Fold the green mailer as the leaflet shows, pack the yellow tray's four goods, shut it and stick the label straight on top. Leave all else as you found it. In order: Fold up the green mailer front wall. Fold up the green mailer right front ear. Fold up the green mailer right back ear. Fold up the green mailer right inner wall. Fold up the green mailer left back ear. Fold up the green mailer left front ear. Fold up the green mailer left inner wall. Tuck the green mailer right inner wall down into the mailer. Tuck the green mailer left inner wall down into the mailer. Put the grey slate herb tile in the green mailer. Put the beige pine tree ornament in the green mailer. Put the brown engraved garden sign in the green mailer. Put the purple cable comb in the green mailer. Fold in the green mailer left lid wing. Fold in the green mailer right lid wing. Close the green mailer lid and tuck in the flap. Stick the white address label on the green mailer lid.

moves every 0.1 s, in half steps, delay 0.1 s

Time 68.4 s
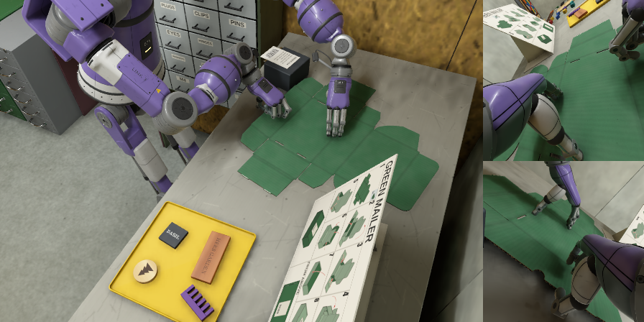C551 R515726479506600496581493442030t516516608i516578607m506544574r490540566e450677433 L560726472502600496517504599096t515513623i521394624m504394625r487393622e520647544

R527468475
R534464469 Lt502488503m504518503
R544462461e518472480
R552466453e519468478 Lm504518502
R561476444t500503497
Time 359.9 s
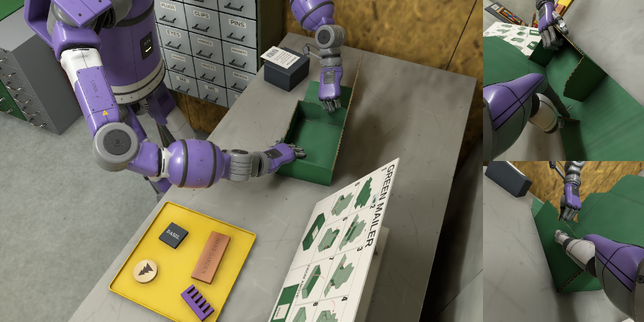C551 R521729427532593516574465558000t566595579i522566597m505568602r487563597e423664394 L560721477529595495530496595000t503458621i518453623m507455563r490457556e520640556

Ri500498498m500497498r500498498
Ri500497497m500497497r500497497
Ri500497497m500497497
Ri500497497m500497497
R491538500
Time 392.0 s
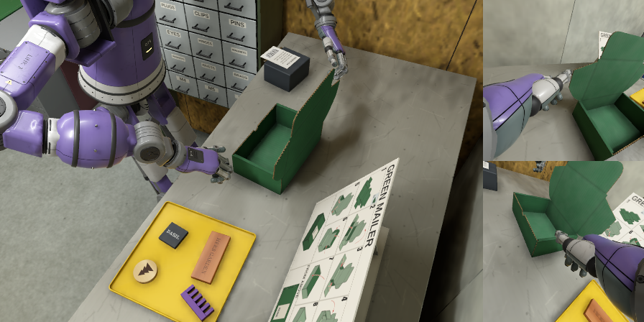C551 R467704402500599511600499507000t564595580i523566596m505568602r488563596e377626380 L548692487451570448424496565000t564404580i523419604m505416611r487422605e511629582

R460506449493538501500
R458506448495540502500
R456506447494540504500
R459504450494538504500
R458506448494538504500
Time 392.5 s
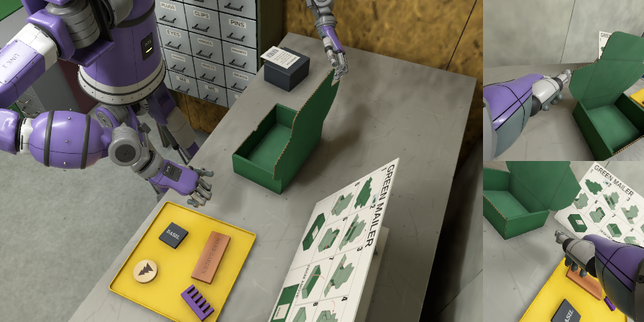C551 R456705388501600505596500472000t564595580i523566596m505568602r488563596e364626385 L548692487451570448424496565000t564404580i523419605m505416611r487422605e511629582

R458506448493538501500
R461506451493536501500
R475502469495524502500
hold
hold
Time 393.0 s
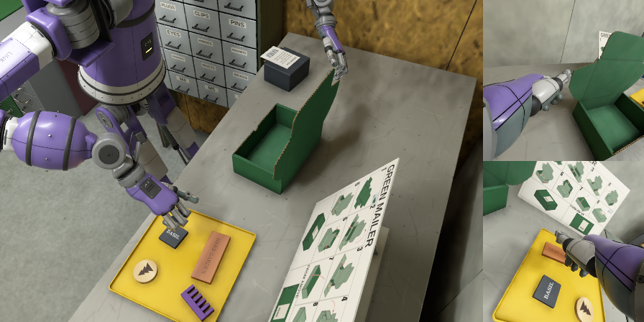C551 R446706376500600500583500444000t564595580i523566596m505568602r488563596e357626388 L548692487451570448424496565000t564404580i523419604m505416611r487422605e511629582

hold
hold
hold
R499500502
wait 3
Rt502498501i500500503
Rt512479514i499506516m500503505r500498499
Rt506447533i500522527m500515516r500490493
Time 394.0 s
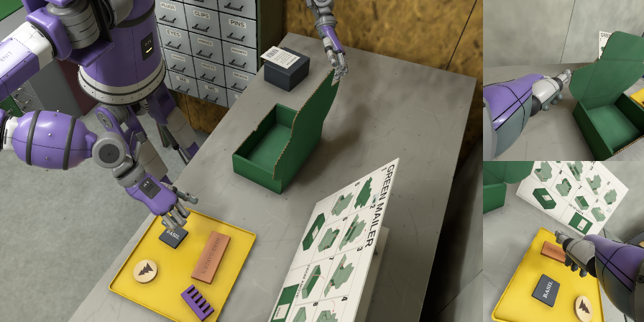C551 R446706376500600500583500444000t565595580i523566597m505568602r488563596e357626388 L548692487451570448424495565000t564404580i523419604m505416611r487422605e511629582

Rt478421541i501535522m501528520r501481484
Rt442416528i502530509m501529515r502482476
Rt451445512m501523507r502489481
Rt469473499i500505499
Rt488490497r501499494
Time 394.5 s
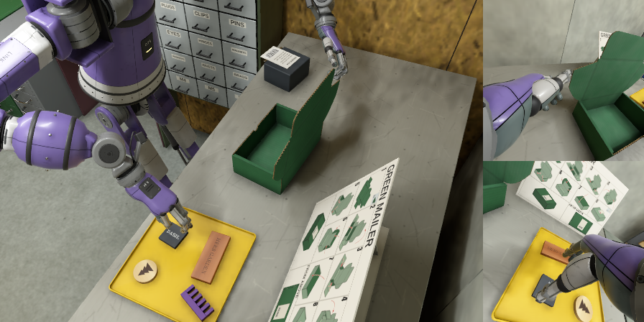C551 R446706376500600500583500444090t527498626i524604625m506602625r489542572e357626388 L548692487451570448424495565000t564404580i523419605m505416611r487422605e511629582

Rr500499496
R500502500t497500500i500498501m500497500
R499508497
R499516497t499504501i500497501
R499520497502502501500t500505502m501500500
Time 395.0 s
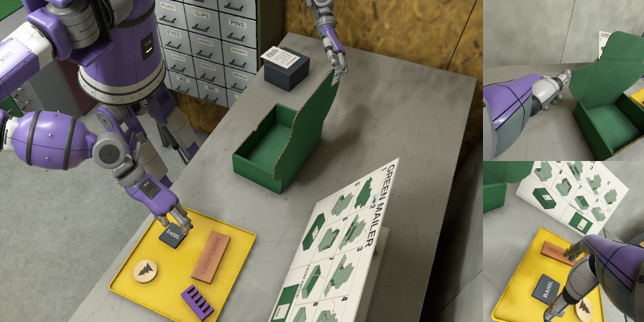C551 R446707376500600500583500444096t515489624i524604625m506604625r490540566e357626388 L548692487451570448424495565000t564404580i523419605m505416611r487422605e511629582

R500518500t500509502i500496501m500498500r500500498
R501518498t500503500i500495500m500496500r501500500
R499518497t500502500m500495500r500500501
R499518497t500500499i500497499m500495500r500500501
R500518500i500496500m500495500
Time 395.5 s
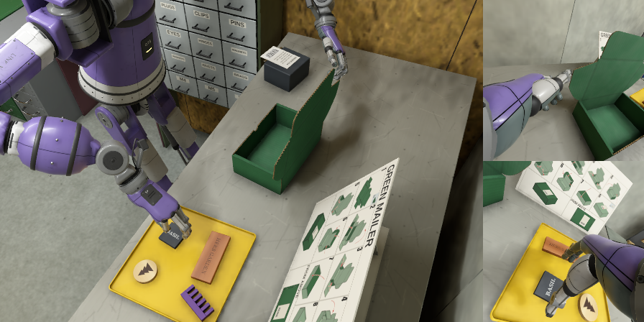C551 R446712375500600500582500443088t515496625i523598626m506600625r490540566e360627387 L548692487451570448424495565000t564404580i523419605m505416611r487422605e511629582

R501518498i500496500m500495500
R499518497500502500500t500502499i500495500m500495500
R499522497t500504500m500496500
R499528497t500505500
R500540500t500505501i500497501m500498500r500500499
